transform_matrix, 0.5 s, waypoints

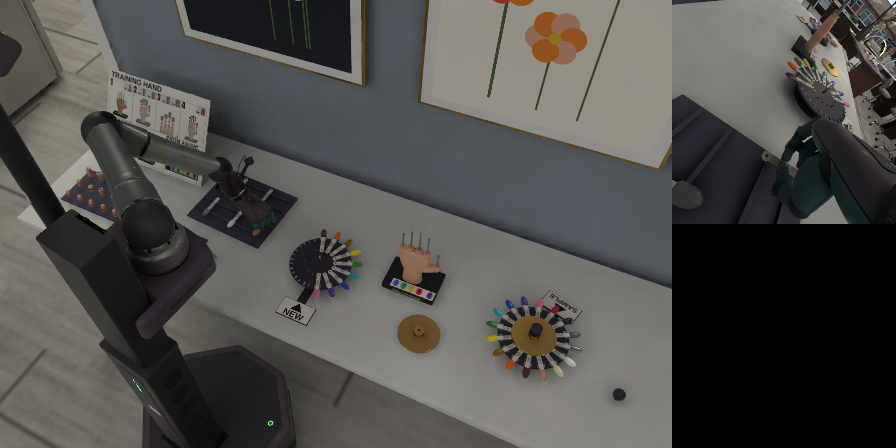R 435 39 33, -1 0 -100, 8 -100 0, 1, tips 18 35 106, 19 57 108, 6 45 63, -10 42 56, -22 42 51. Base. Camera -384 -880 1501, 50 39 -78, 57 -82 -4
matrix: 0.997 0.081 -0.009 0.435 0.081 -0.997 0.003 0.039 -0.009 -0.004 -1.000 0.033; gripper: 0.001; thumb: 0.018 0.035 0.106; index: 0.019 0.057 0.108; middle: 0.006 0.045 0.063; ring: -0.010 0.042 0.056; little: -0.022 0.042 0.051
base: 0.000 0.000 0.000

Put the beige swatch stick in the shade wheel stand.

matrix: 0.808 0.589 -0.012 0.438 0.589 -0.808 -0.004 0.013 -0.012 -0.004 -1.000 0.056; gripper: 0.000; thumb: 0.018 0.039 0.104; index: 0.019 0.053 0.106; middle: 0.007 0.045 0.063; ring: -0.010 0.044 0.056; little: -0.021 0.042 0.051
